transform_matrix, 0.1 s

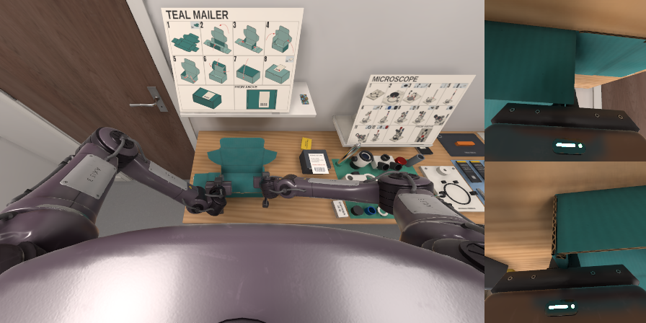R 450 -106 23, 55 0 -83, 0 100 0, 9. L 445 103 48, 80 2 -60, -2 100 1, 2. Base. Head 0 60. Camera 113 0 774, 50 0 -86, 0 -100 0
right matrix: -0.833 -0.004 0.554 0.450 -0.004 1.000 0.000 -0.106 -0.554 -0.002 -0.833 0.023; gripper: 0.009
left matrix: -0.603 -0.017 0.798 0.445 -0.005 1.000 0.018 0.103 -0.798 0.006 -0.603 0.048; gripper: 0.002
base: 0.000 0.000 0.000
head: -0.002 1.046

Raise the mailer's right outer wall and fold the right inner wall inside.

right matrix: -0.819 -0.013 0.574 0.451 -0.011 1.000 0.007 -0.106 -0.574 -0.001 -0.819 0.006; gripper: 0.019
left matrix: -0.615 0.002 0.788 0.445 0.002 1.000 -0.001 0.101 -0.788 0.001 -0.615 0.040; gripper: 0.000
head: -0.003 1.046
